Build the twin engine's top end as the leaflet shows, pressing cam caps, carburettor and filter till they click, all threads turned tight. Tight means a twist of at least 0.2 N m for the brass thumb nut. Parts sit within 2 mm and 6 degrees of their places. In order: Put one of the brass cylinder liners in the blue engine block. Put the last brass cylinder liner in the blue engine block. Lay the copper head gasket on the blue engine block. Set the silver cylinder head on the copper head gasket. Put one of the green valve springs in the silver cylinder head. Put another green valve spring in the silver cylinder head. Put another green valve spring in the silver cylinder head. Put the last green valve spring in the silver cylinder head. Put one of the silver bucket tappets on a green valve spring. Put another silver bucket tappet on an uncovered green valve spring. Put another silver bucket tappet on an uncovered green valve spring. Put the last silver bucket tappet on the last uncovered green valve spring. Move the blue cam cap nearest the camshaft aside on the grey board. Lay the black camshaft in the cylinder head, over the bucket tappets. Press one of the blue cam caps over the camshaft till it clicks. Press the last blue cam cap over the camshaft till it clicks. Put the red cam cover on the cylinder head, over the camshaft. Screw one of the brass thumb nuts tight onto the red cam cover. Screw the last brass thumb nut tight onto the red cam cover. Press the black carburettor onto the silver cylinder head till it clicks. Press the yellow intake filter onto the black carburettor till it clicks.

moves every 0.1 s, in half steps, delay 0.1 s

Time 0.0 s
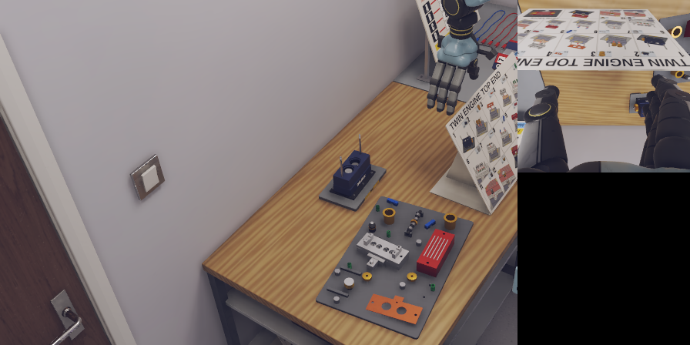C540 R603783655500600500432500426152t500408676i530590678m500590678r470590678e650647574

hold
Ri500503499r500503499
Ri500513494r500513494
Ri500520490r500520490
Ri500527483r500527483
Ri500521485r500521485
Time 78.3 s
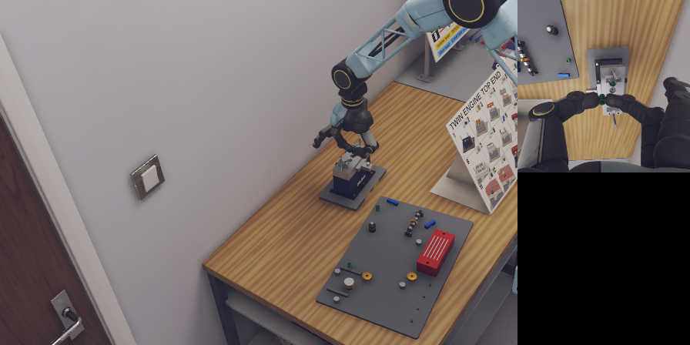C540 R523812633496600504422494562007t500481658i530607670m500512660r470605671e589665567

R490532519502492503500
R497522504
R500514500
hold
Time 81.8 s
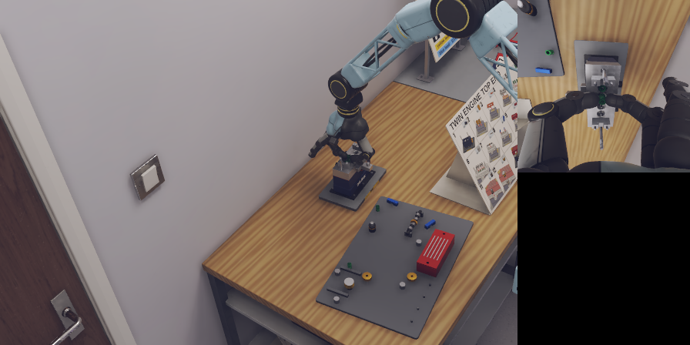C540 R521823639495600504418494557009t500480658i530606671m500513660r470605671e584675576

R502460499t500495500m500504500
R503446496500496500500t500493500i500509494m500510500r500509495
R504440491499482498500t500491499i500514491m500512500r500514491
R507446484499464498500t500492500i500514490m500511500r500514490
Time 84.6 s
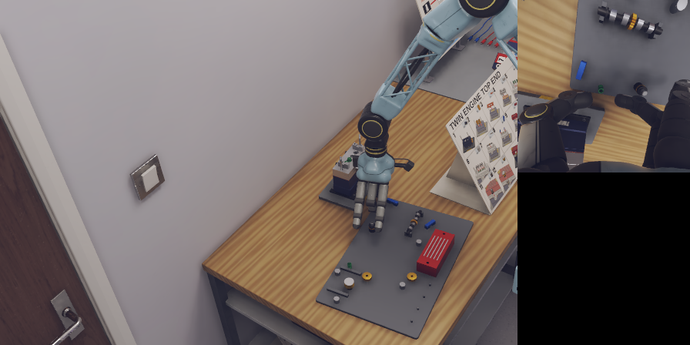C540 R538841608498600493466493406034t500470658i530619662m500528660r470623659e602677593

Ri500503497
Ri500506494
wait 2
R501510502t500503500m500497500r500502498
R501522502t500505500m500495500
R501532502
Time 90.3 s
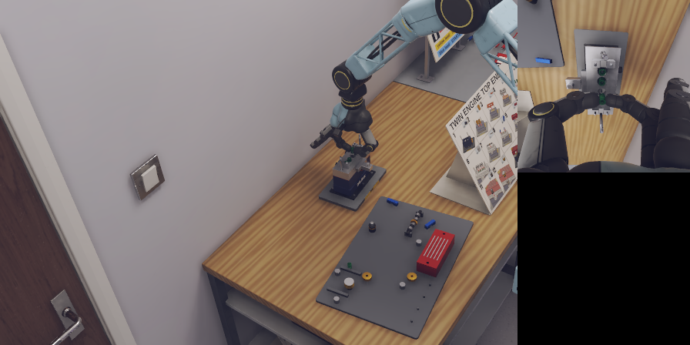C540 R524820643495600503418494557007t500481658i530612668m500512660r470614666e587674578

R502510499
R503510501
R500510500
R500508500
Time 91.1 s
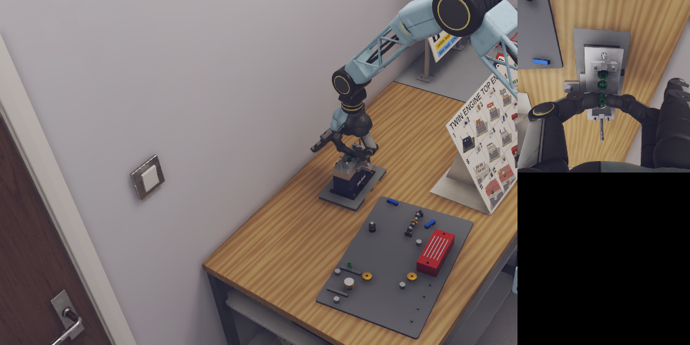C540 R524824643495600503418494557007t500482657i530612668m500512660r470614666e586676579

R500498500t500499500i500501500m500499500
Ri500501500m500501500
R500496500t500499500
R500490500t500499500m500501499
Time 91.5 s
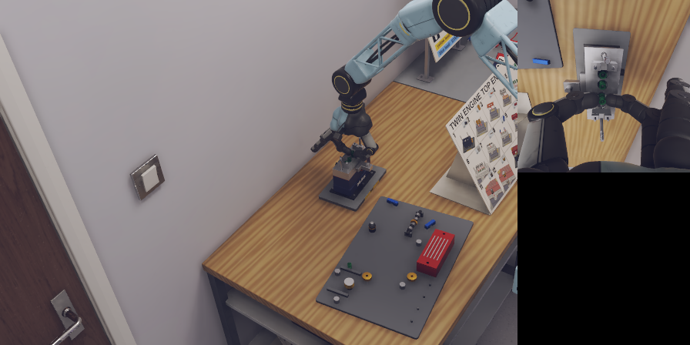C540 R524823643495600503418494557008t500481658i530612668m500512660r470614666e586676579

R500478500t500498500m500501500
R501462497t500494500i500502499m500506499
R500450491500496500500i500508494m500508500r500505496
R498444480499482498500t500497500i500510492r500507495
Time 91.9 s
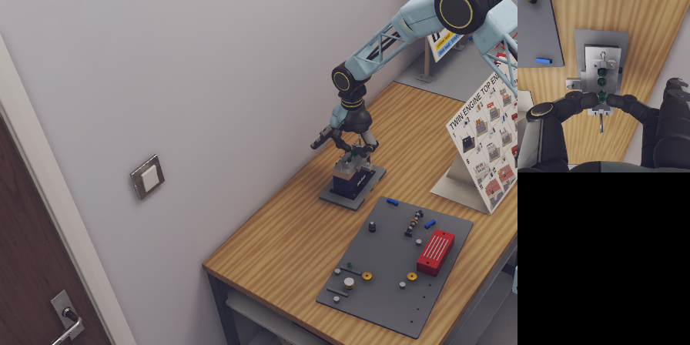C540 R524819643495600504418494557013t500478658i530611668m500515660r470614666e587674578

R495446471501464497500r500506495
R493452456500448496500t500501500i500505495r500506495
R493460442500438496500i500505496r500505496
R491468434500434496500
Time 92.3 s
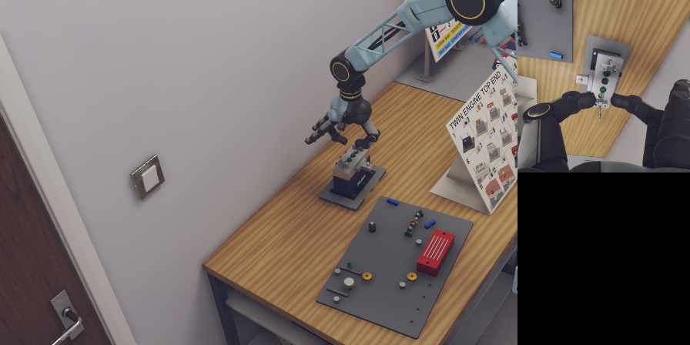C540 R524809637496600503408495538022t500475658i530619662m500521660r470622660e592667574

R490478430500434496500
R491486427500434496500i500505496
R490494425500434496500
R491498427498434497500i500502498
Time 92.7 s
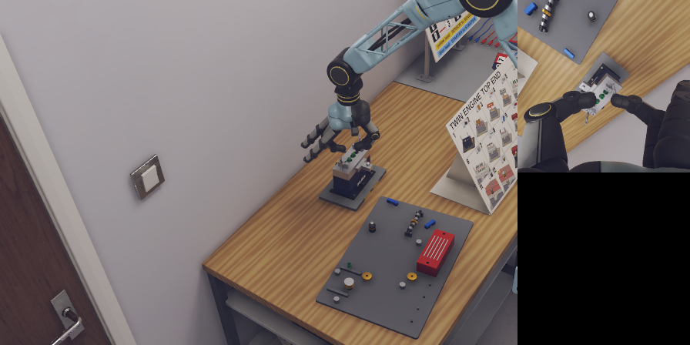C540 R522804624497600502400497492022t500476658i530622659m500521660r470624657e596661570

R490504425498434497500
R491508427498434497500
R490510425498434497500
R491514427498434497500
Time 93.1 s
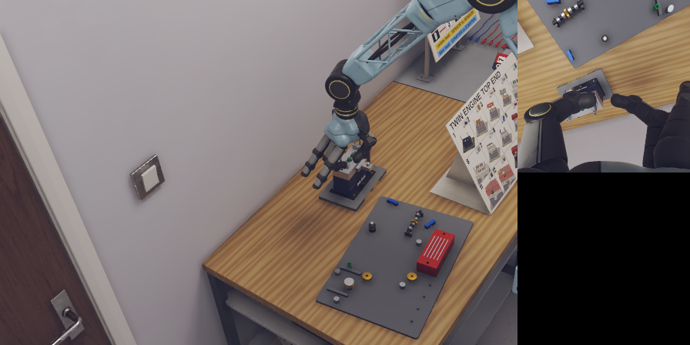C540 R520804609499600501415500448022t500476658i530624657m500521660r470624657e598659568

R492518429496434497500
R490520430496434497500
R490522430497434499500
R490526428497434499500
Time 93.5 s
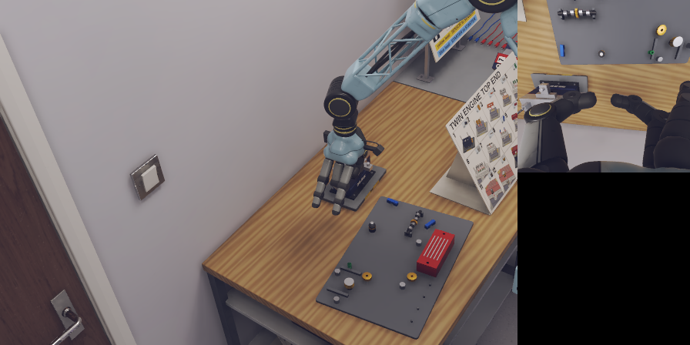C540 R518808594501600500447500415022t500476658i530624657m500521660r470624657e598659568

R490528430496434497500
R492532433496434497500
R493534435495436498500
R493538435496436500500
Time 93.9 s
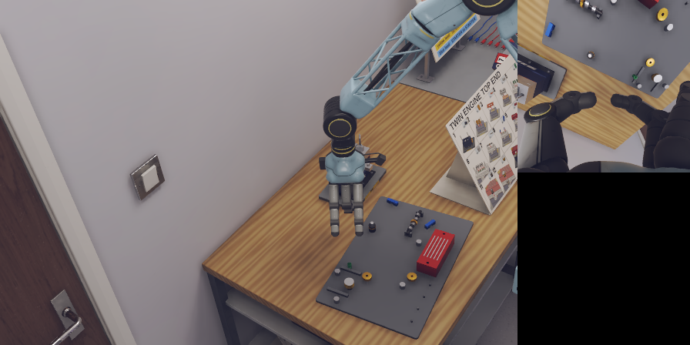C540 R516813580503600499492499400022t500476658i530624657m500521660r470624657e595662570

R491542439496434500500
R492546440496434500500
R493550447496434500500
R493554451496434500500
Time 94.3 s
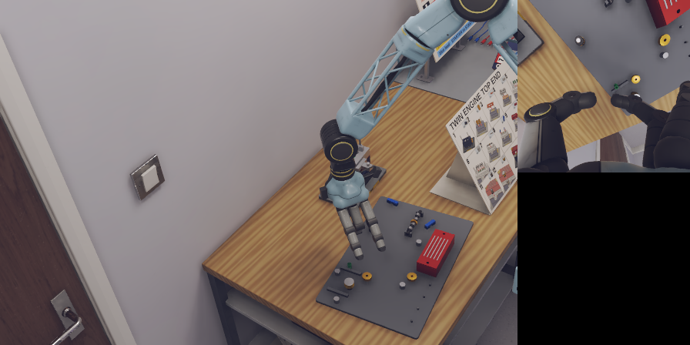C540 R515822568504600498537496407022t500476658i530624657m500521660r470624657e590668573

R494558457494436501500
R496556468496444500500
R499550478496456500500
R499540487498474501500
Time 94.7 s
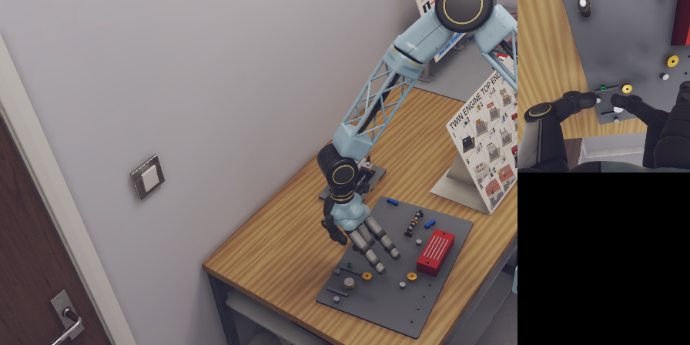C540 R514833559506600496573493432022t500476658i530624657m500521660r470624657e584677578

R499534494498488501500
R501522497
R500510500
R500502500
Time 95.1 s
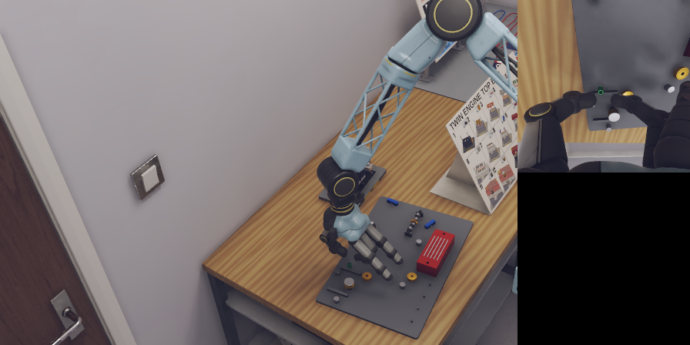C540 R513840557506600496581493442022t500476658i530624657m500521660r470624657e580682580

R500500500
hold
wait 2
R500510500
R497520499
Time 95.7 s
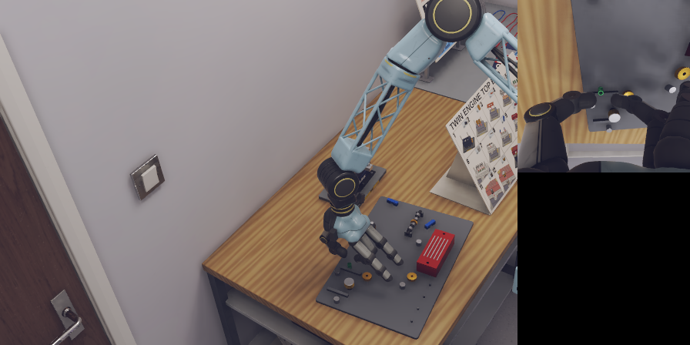C540 R513840557506600496581493442022t500476658i530624657m500521660r470624657e580683580

R496530500
R496532500
R500528500
R500520500
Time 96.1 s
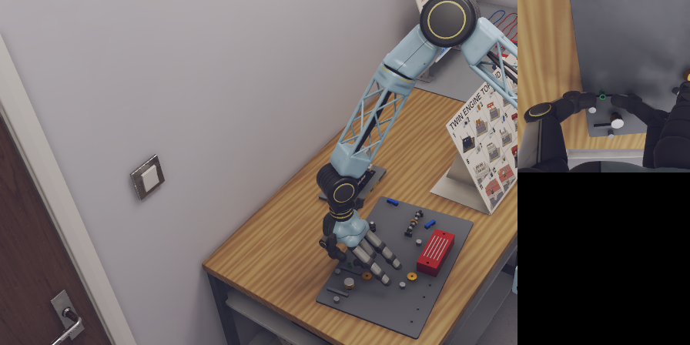C540 R513846557506600496581493442022t500476658i530624657m500521660r470624657e577686581

R500512500
R500506500
hold
hold
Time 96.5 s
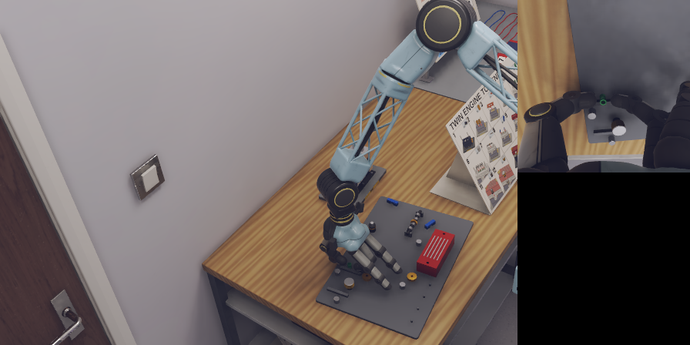C540 R513849557506600496581493442022t500476658i530624657m500521660r470624657e576688581

Rt500502500m500498500
Rt500505500m500495500
hold
Rt500504500m500495500
Rt500503500m500495500
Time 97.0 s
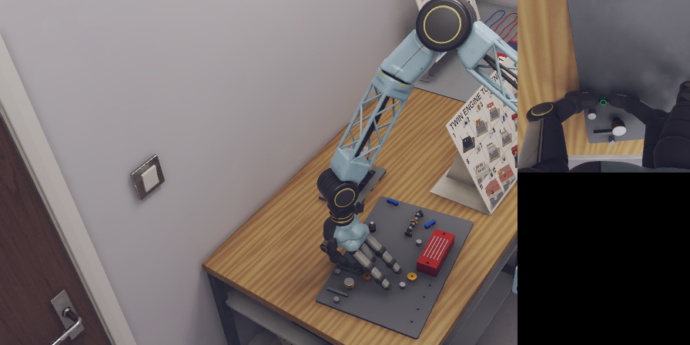C540 R513849557506600496581493442015t500480658i530624657m500518660r470624657e576688581

Rt500503500m500495500
Rt500503500m500495500
Rt500499500m500499500
Rt500501499i500497502m500497498r500499501
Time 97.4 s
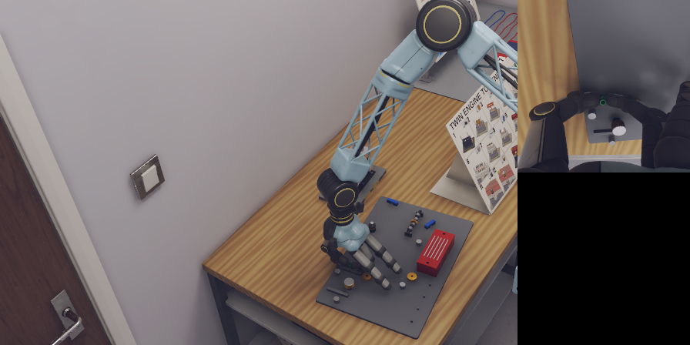C540 R513849557506600496581493442007t500482658i530624657m500513660r470624657e576688581

R500502500i500493506r500495504
Rt500502499i500492506m500496498r500493506
Ri500492506m500497499r500494505
Ri500492506r500494505
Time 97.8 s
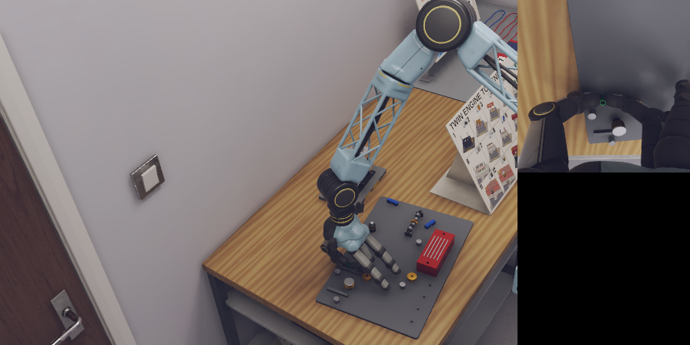C540 R513849557506600496581493442007t500482657i530619662m500512660r470620661e576688581

Rr500496503
hold
hold
R500496500r500499501
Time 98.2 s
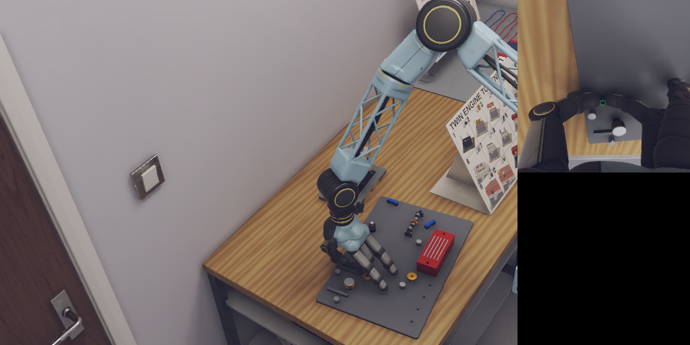C540 R513849557506600496581493442007t500482657i530611668m500512660r470614666e576688581

R500492500
R501488502
R503484501r500502498
R501482502
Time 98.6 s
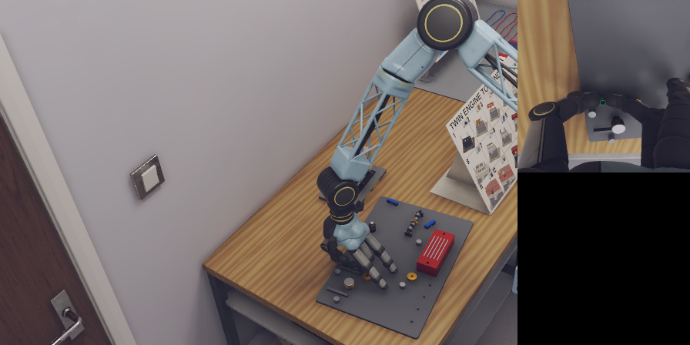C540 R513847557506600496581493442007t500482657i530611668m500512660r470614666e576687581

R501482502
R501488502r500498502
R503492501r500496503
Rr500497502
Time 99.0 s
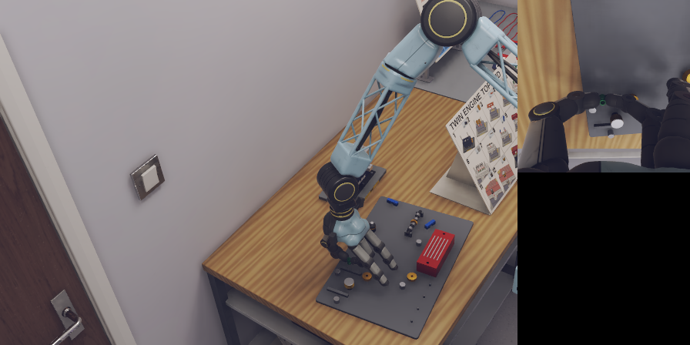C540 R513844558506600496581493442007t500482657i530611668m500512660r470615665e578685581

Rr500502498
hold
hold
R500490500
R500482500
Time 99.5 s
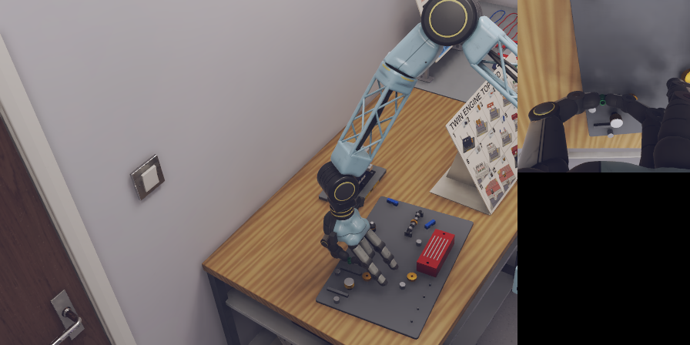C540 R513844558506600496581493442007t500482657i530611668m500512660r470611668e578685581

R501476506
R502476512500502500500
R502468529502512499500
R506460543503526498500
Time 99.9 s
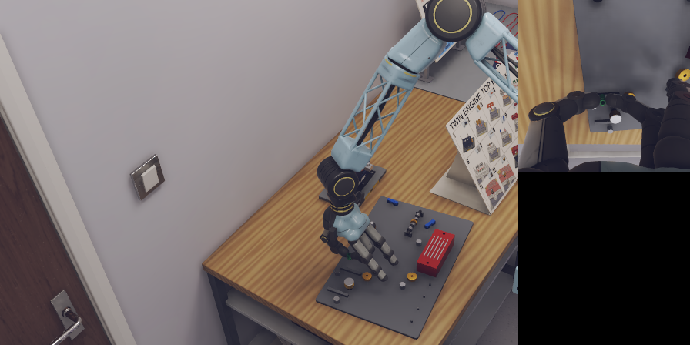C540 R513840559506600496581493442007t500482657i530611668m500512660r470611668e581682581

R507458553506544499500
R509462557506558499500
R508464555506564499500
R509466557509564500500
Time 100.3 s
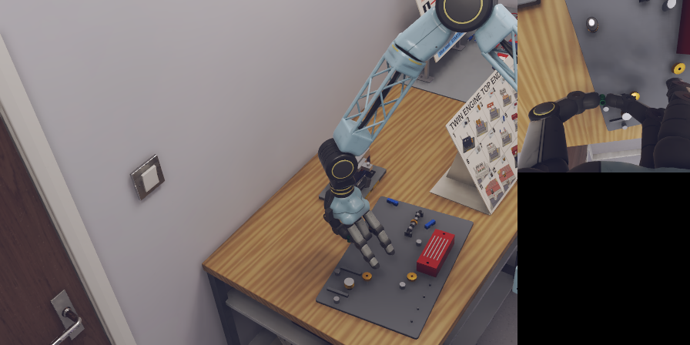C540 R515832568505600498562495422007t500482657i530611668m500512660r470611668e586676579

R510466559509564500500i500499500m500496498r500505496
R509468557509564500500t500502499i500498501r500504497
R508468560509564500500i500497502
R508470560509562500500i500497502r500503498
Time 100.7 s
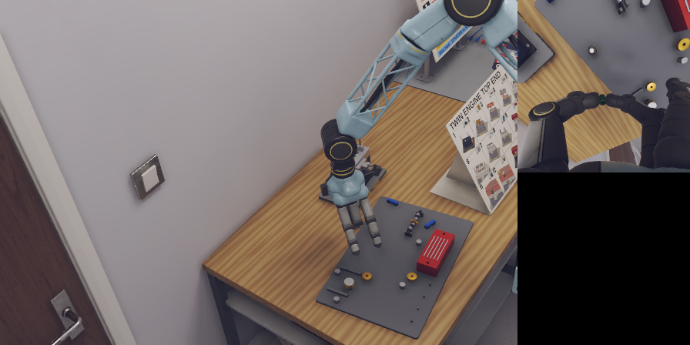C540 R516825580505600501521499402006t500482657i530609668m500512660r470612668e589670575

R508470560508562502500
R508472560508564502500
R509472561509564504500
R510474559508564502500
